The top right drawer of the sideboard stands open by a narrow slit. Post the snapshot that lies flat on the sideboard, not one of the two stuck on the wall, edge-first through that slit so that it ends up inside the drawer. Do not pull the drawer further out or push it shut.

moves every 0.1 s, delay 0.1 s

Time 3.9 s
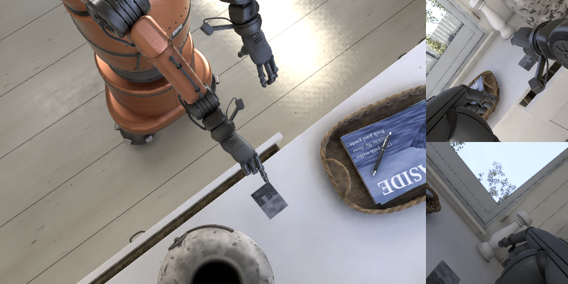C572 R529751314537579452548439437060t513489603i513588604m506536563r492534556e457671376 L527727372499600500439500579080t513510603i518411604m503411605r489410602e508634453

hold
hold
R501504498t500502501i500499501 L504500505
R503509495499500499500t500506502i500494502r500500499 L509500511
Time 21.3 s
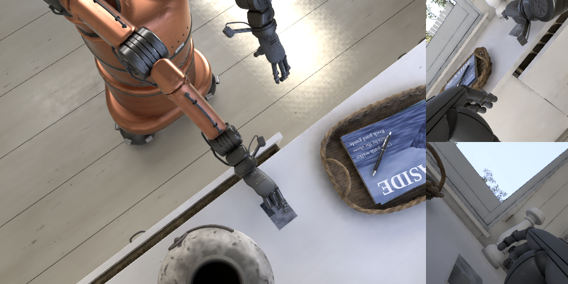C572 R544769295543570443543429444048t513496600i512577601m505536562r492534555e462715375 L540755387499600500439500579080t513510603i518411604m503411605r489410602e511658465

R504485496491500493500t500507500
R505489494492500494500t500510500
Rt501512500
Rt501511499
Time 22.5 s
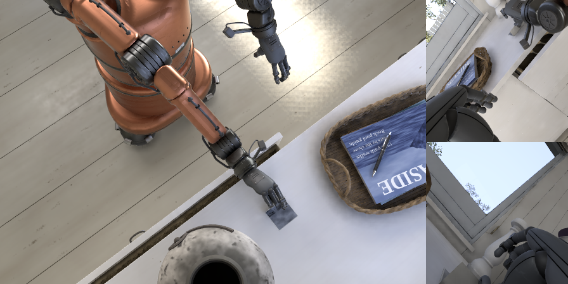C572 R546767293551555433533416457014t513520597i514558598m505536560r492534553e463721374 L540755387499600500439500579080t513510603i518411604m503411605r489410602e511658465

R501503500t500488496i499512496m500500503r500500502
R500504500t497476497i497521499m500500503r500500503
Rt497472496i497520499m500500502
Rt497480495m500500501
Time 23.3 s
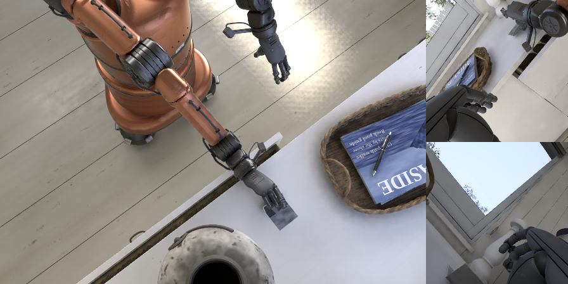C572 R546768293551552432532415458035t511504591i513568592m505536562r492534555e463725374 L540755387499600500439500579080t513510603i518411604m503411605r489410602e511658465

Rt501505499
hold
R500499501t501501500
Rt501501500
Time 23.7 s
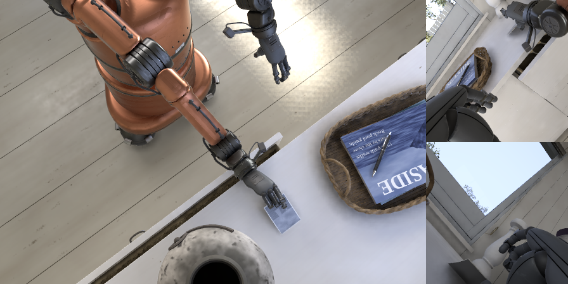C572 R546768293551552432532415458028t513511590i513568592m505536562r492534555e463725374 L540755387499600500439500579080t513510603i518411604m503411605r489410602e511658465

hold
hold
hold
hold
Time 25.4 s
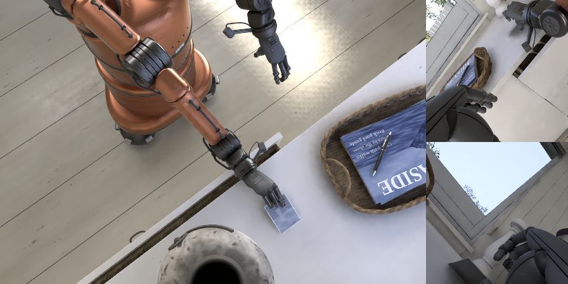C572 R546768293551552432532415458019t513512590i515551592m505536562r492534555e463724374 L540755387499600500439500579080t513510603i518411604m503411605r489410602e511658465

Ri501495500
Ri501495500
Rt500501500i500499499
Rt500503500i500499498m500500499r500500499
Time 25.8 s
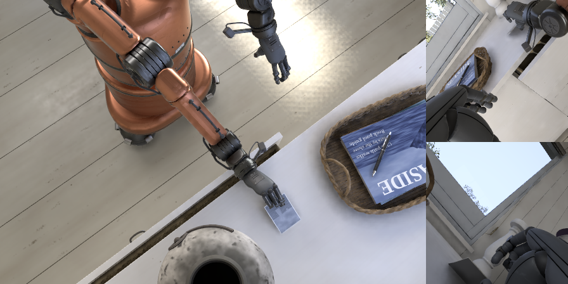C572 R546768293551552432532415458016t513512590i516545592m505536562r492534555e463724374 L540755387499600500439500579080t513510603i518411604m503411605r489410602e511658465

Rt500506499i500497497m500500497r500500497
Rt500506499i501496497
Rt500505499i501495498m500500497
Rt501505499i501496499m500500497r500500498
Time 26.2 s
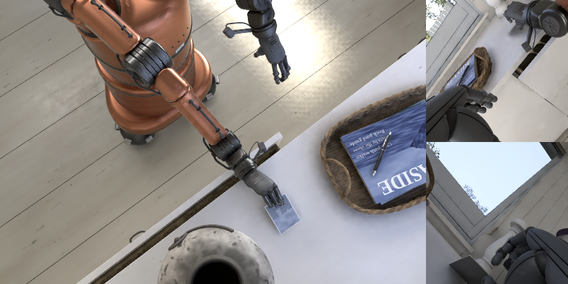C572 R546768293551552432532415458010t513517590i516542589m505536560r492534553e463724374 L540755387499600500439500579080t513510603i518411604m503411605r489410602e511658465

Rt500504500i500496500r500500498
Rt501505499i501496499m500500497r500500498
Rt501505500i501496499r500500498
Rt501506499i501496498m500500497r500500498
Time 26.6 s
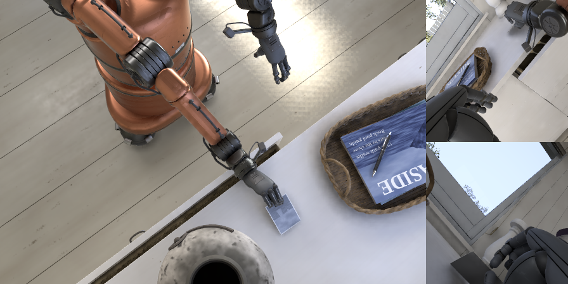C572 R546768293551552432532415458002t514522589i517538588m506536557r492534551e463724374 L540755387499600500439500579080t513510603i518411604m503411605r489410602e511658465

Rr500501498
Rt501504499i501497498m500501498r500501498
hold
Rt501504498i501496497r500501499
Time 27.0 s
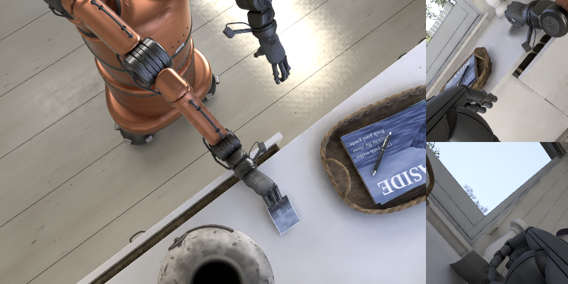C572 R546768293551552432532415458000t514526590i517537589m506537554r492535548e463724374 L540755387499600500439500579080t513510603i518411604m503411605r489410602e511658465

Rt500504498m500501499
hold
R500495500501500501500r500501499
R500488500504500503500
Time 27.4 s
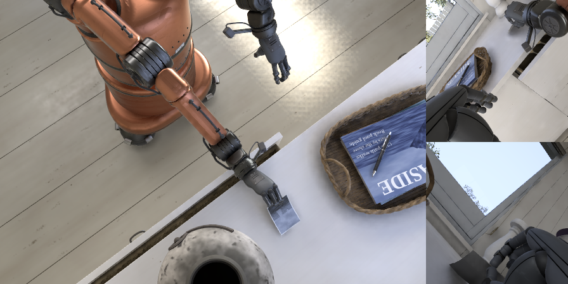C572 R546768293551552432532415458000t514527590i517537589m506538553r492535547e463724374 L540755387499600500439500579080t513510603i518411604m503411605r489410602e511658465

R500481500507499505500
R499476502510499507500
R497474504512500509500
R494475507513500510500
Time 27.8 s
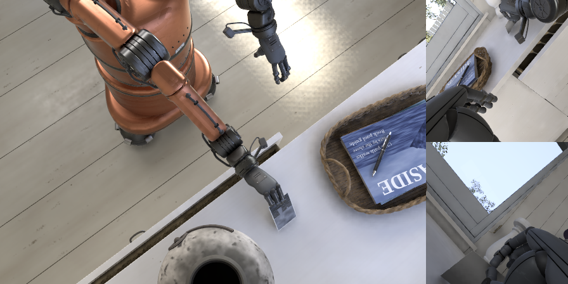C572 R546761294548562438538422451000t514527590i517537589m506538552r492536546e461713374 L540755387499600500439500579080t513510603i518411604m503411605r489410602e511658465

R492480510513500511500
R490484514513500511500
R488489516514500511500
R485494518514500511500
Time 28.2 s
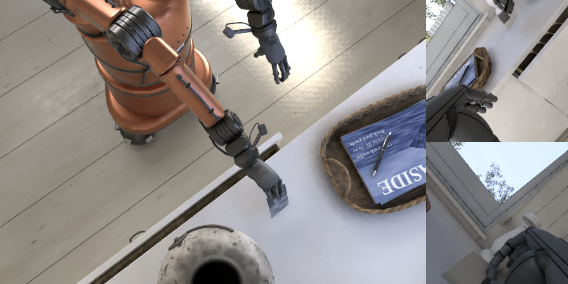C572 R542753298537580452549440437000t514527590i517537589m506538552r492536546e459697379 L540755387499600500439500579080t513510603i518411604m503411605r489410602e511658465

R484497519513500510500
R483499519512500510500
R485499517511500508500
R489499513509500506500
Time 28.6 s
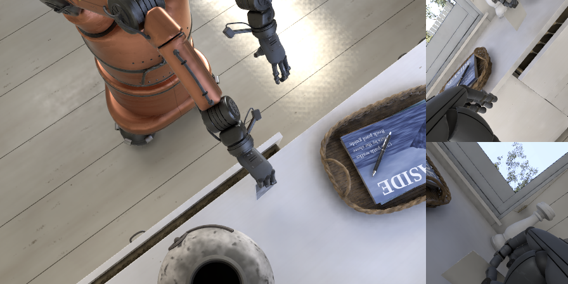C572 R535752307523592470557462427000t514527590i517537589m506538552r492536546e462687391 L540755387499600500439500579080t513510603i518411604m503411605r489410602e511658465

R493499508505500504500
hold
R499500501
hold
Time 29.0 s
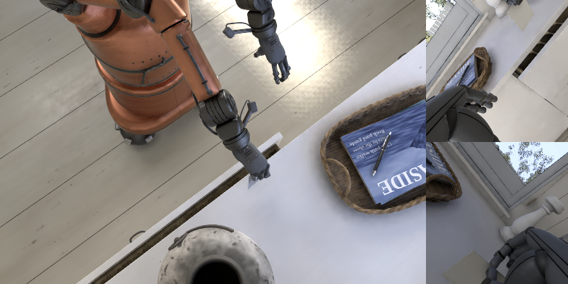C572 R532751311518596478559471424000t514527590i517537589m506538552r492536546e465685396 L540755387499600500439500579080t513510603i518411604m503411605r489410602e511658465

hold
R500500500
hold
R500501500
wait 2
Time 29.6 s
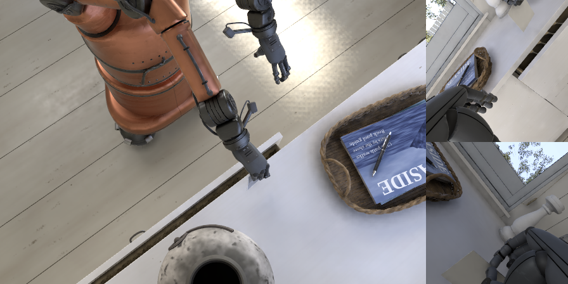C572 R532752311518596477559471425000t514527590i517537589m506538552r492536546e465685396 L540755387499600500439500579080t513510603i518411604m503411605r489410602e511658465

hold
R497500504501501501500
R493501508
R490502513501501501500
R488503516501502501500
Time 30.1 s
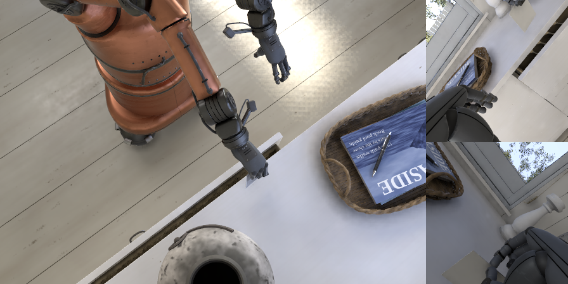C572 R530752313516596478559473424000t514527590i517537589m506538552r492536546e464684397 L540755387499600500439500579080t513510603i518411604m503411605r489410602e511658465

R488506516501502501500
R489510513501501501500
R493515508
R497518503
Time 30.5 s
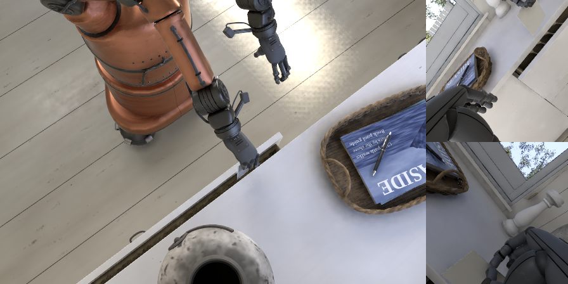C572 R525755319515597479557474422000t514527590i517537589m506538552r492536546e461679399 L540755387499600500439500579080t513510603i518411604m503411605r489410602e511658465

R502518498501500500500
R505516494
R506511492500499500500
R505506493
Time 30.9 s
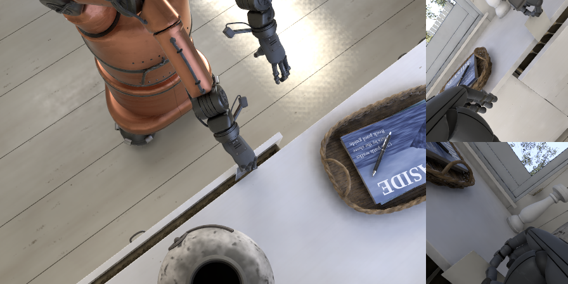C572 R525763319515597480557475422000t514527590i517537589m506538552r492536546e461682395 L540755387499600500439500579080t513510603i518411604m503411605r489410602e511658465

R503502496
hold
R500499500
hold
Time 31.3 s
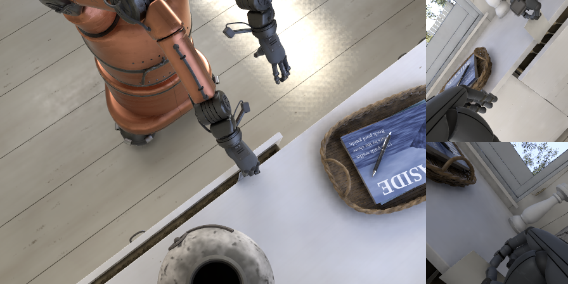C572 R527765317515597480558475422000t514527590i517537589m506538552r492536546e462684393 L540755387499600500439500579080t513510603i518411604m503411605r489410602e511658465

hold
hold
Rt500503498i501495496
R500499500
hold
R500499500
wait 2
R501499500500499500500t500501499i501497498
R502499500500498500500t501500500i500499500
R502499499499499499500t500498500i500502501
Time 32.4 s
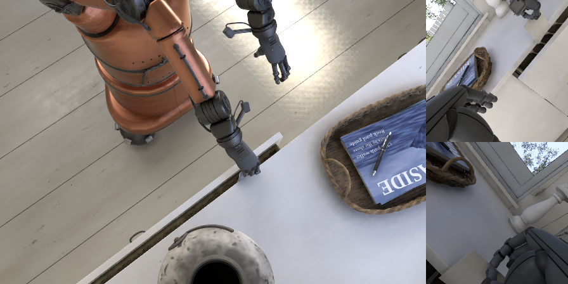C572 R527764317515597480558475423000t514527590i517537589m506538552r492536546e462684393 L540755387499600500439500579080t513510603i518411604m503411605r489410602e511658465

R502499498t500499500i500501500
R502499498498500499500t500497500i500503501
R502499499498499499500t500499500i500501500
R501499498498500498500t499488501i498517502m500499503r500499503
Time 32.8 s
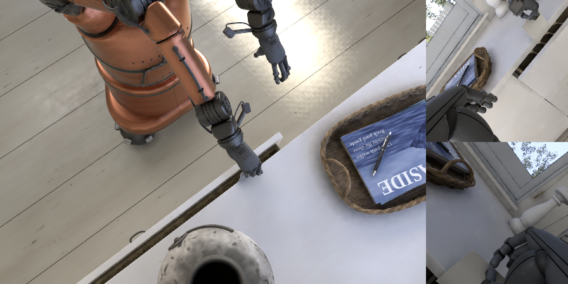C572 R528764316516596478559473424001t514525590i517538589m506538552r492536546e461685391 L540755387499600500439500579080t513510603i518411604m503411605r489410602e511658465

R501499498498500498500t499492500i498513501m500499505r500499504
R502499498t498486500i497517501r500499504
R501499498498500499500t499490498i498510500m500500505r500499505
R501499498498500498500t498489498i498509500m500500505r500499504
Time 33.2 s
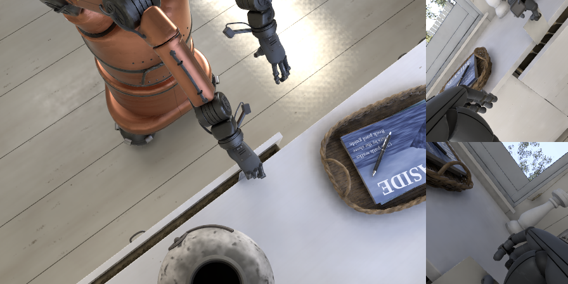C572 R529764315518595476558470425017t513515591i515553591m506537557r492535550e459685389 L540755387499600500439500579080t513510603i518411604m503411605r489410602e511658465

R501498498498500498500t499490499i499508500r500499504
R502498498t500491499m500500503
R502498498498500499500t502491502i499506500
R502498498498500498500t503494502
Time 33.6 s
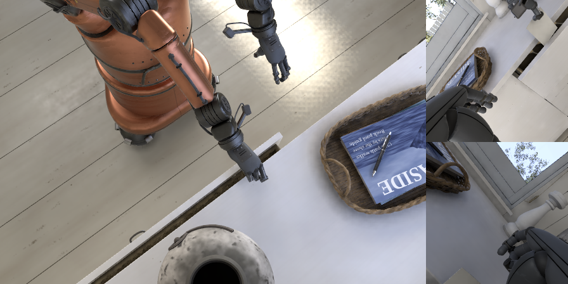C572 R530763314520594473558467425035t512503591i513564591m506537562r492534555e458685387 L540755387499600500439500579080t513510603i518411604m503411605r489410602e511658465

R501498498498500498500t503494506i500505501
R501498498t501496506
R501497500499500499500t499497507i500505504
R501496500498500498500t497499506
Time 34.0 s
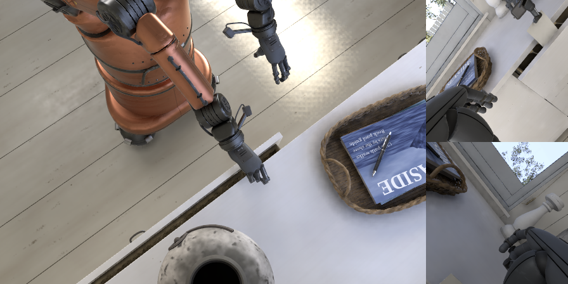C572 R531763313522593471557463426045t515495597i513569592m506537562r492534555e457685385 L540755387499600500439500579080t513510603i518411604m503411605r489410602e511658465

R500496499498500498500t498501506i500505506
R500496499498500499500t500504504
R501495499498500499500t502504503i500505506
R501495499498500498500
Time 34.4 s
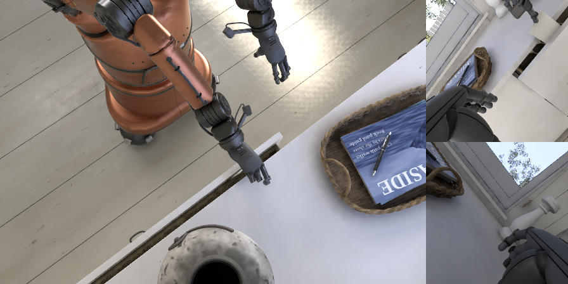C572 R531761312524592468556460428049t512495604i513575598m506537562r492534555e456685384 L540755387499600500439500579080t513510603i518411604m503411605r489410602e511658465

R500496499t502499500i500504505
R501496499498500499500i500503504
R501496499498500499500t500496499i500505503
R501497499498500498500t499496498
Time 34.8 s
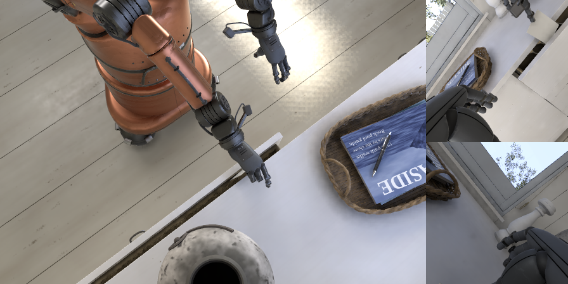C572 R531759312526590466555457429050t515496605i513581604m506537562r492534555e455685384 L540755387499600500439500579080t513510603i518411604m503411605r489410602e511658465

R501497499498500498500i500504500
R501497499t499497499
R500497499498500499500t501498500i500503499
R500498499498500498500t501500500
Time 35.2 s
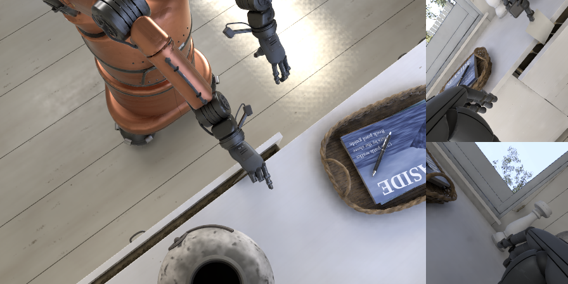C572 R532758311528589464554454430056t514492603i513585605m506537562r492534555e454685383 L540755387499600500439500579080t513510603i518411604m503411605r489410602e511658465

R500498499498500498500
Rt501501500
Rt501501500
hold
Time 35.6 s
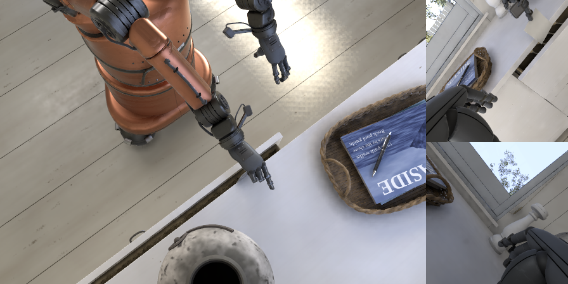C572 R532757311530587461553451431057t515492603i513588604m506537562r492534555e453685382 L540755387499600500439500579080t513510603i518411604m503411605r489410602e511658465

hold
Rt500501501
hold
Rt500502500
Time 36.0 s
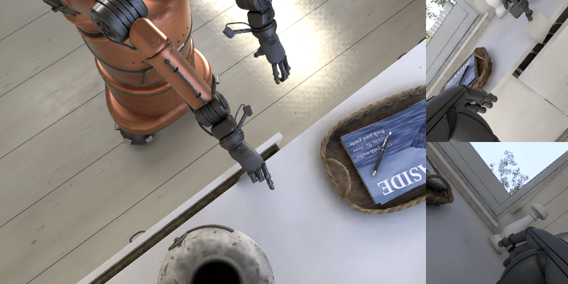C572 R532757311530587461553451431057t516493603i513588604m506537562r492534555e453685382 L540755387499600500439500579080t513510603i518411604m503411605r489410602e511658465

hold
hold
Rt501499500
hold
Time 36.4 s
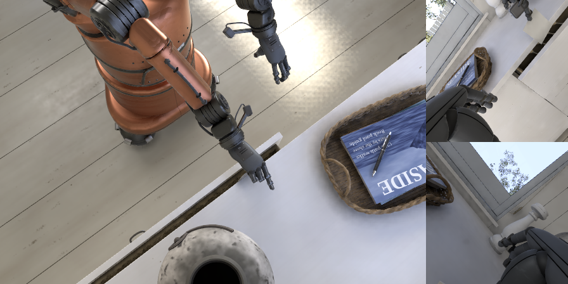C572 R532757311530587461553451431055t516495604i513588604m506537562r492534555e453685382 L540755387499600500439500579080t513510603i518411604m503411605r489410602e511658465

hold
Rt500500499
hold
Rt500499499
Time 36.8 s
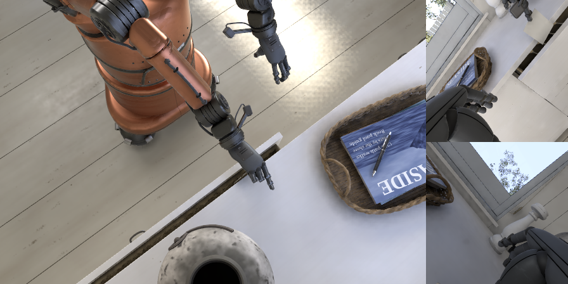C572 R532757311530587461553451431056t517494604i513588604m506537562r492534555e453685382 L540755387499600500439500579080t513510603i518411604m503411605r489410602e511658465

Rt501499500
hold
Rt501500500
Rt499501500
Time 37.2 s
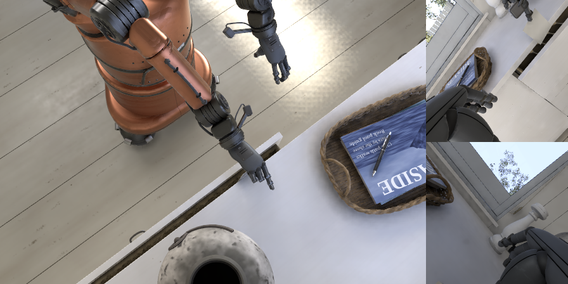C572 R532757311530587461553451431056t517493603i513588604m506537562r492534555e453685382 L540755387499600500439500579080t513510603i518411604m503411605r489410602e511658465

hold
hold
Rt499500500
Rt499500500
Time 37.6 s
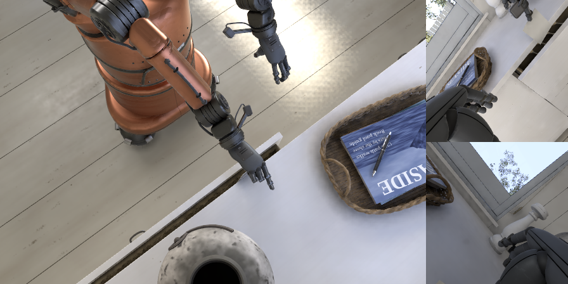C572 R532757311530587461553451431055t517494603i513588604m506537562r492534555e453685382 L540755387499600500439500579080t513510603i518411604m503411605r489410602e511658465

hold
Rt499500500
Rt499500500
Rt499500500
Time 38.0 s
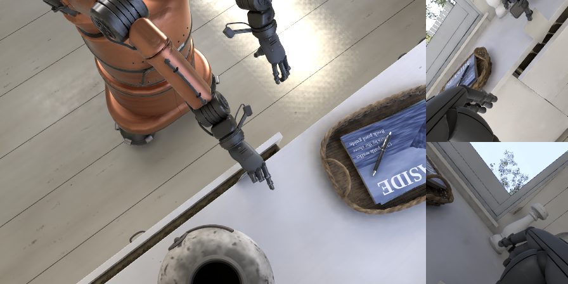C572 R532757311530587461553451431055t516494603i513588604m506537562r492534555e453685382 L540755387499600500439500579080t513510603i518411604m503411605r489410602e511658465

Rt499500500
hold
hold
hold
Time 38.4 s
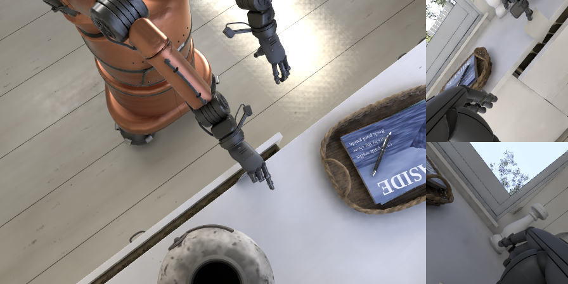C572 R532757311530587461553451431055t515494603i513588604m506537562r492534555e453685382 L540755387499600500439500579080t513510603i518411604m503411605r489410602e511658465

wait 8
Rt499500500
hold
hold
hold
hold
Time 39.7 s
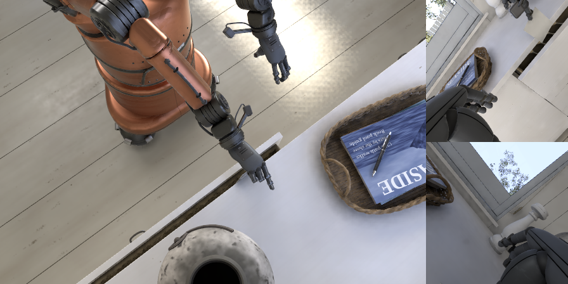C572 R532757311530587461553451431055t514494603i513588604m506537562r492534555e453685382 L540755387499600500439500579080t513510603i518411604m503411605r489410602e511658465

hold
hold
hold
hold
Rt501500500
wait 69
R499504500499500500500
R499509501498500499500
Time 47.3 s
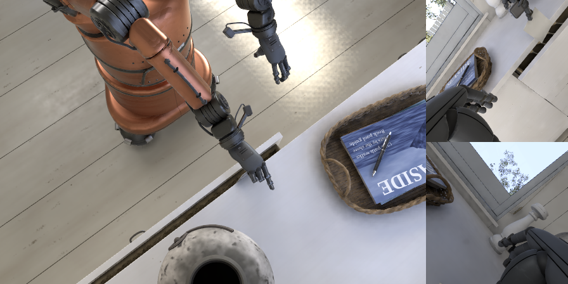C572 R532757311530587461553451431055t515494603i513588604m506537562r492534555e453685382 L540755387499600500439500579080t513510603i518411604m503411605r489410602e511658465

R498514501497500498500
R498518502496500497500e497512488
R498520502496500496500
R498522502497500496500
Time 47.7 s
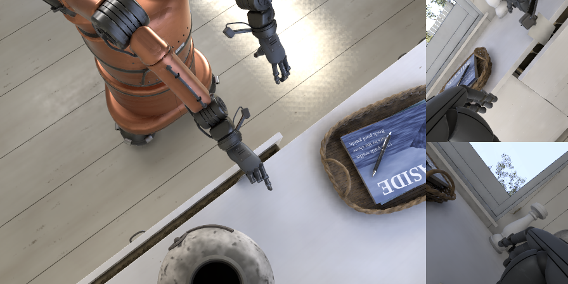C572 R532763311532584457552446433055t515494603i513588604m506537562r492534555e453689379 L540755387499600500439500579080t513510603i518411604m503411605r489410602e511658465

R499522501497500498500
R499523500498500499500
R500521500
R500519500499500499500
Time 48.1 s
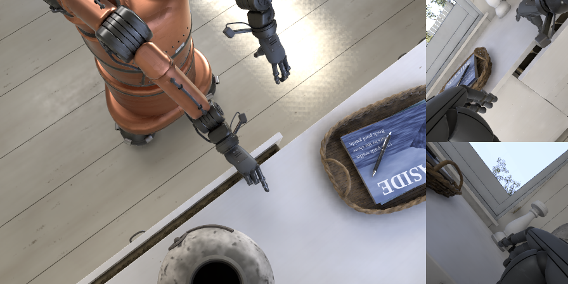C572 R531773311535581454550442436055t515494603i513588604m506537562r492534555e455696375 L540755387499600500439500579080t513510603i518411604m503411605r489410602e511658465

R500514500
R500511500500499500500
R501506500500497500500
R501504501500494500500
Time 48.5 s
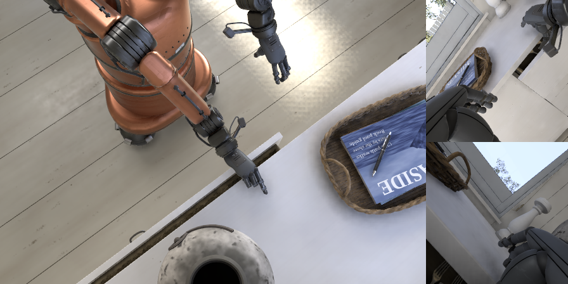C572 R531780311536581453550441436055t515494603i513588604m506537562r492534555e456701374 L540755387499600500439500579080t513510603i518411604m503411605r489410602e511658465

R502502501500489500500
R503501502500485500500
R502500503500483500500
R502500504500482500500
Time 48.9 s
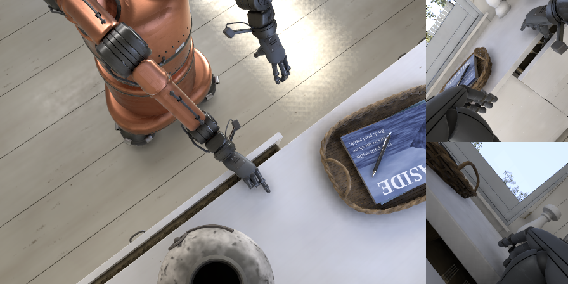C572 R533781312543581459559441445055t515494603i513588604m506537562r492534555e452703369 L540755387499600500439500579080t513510603i518411604m503411605r489410602e511658465

R502500504500482499500
R502499504500481499500
R502499504500481500500
R502499504500482500500
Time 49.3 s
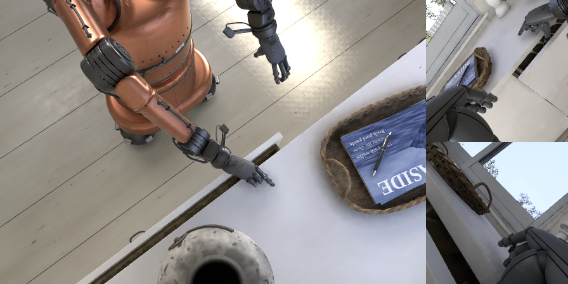C572 R534781314552581473571441463055t515494603i513588604m506537562r492534555e443707362 L540755387499600500439500579080t513510603i518411604m503411605r489410602e511658465

R501500505500483500500
R499500505499486500500
R499499504499490500500
R500497504500493500500
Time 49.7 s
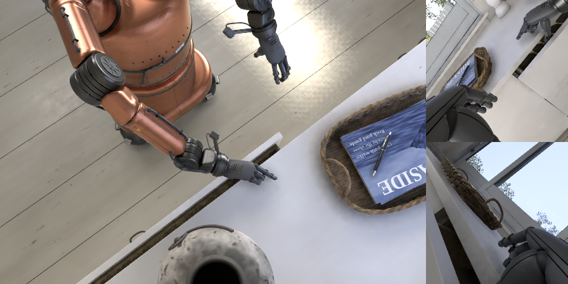C572 R534781316557581485578441481055t515494603i513588604m506537562r492534555e436713357 L540755387499600500439500579080t513510603i518411604m503411605r489410602e511658465

R499493503
R499488502t499500500
R499483502
R499479502
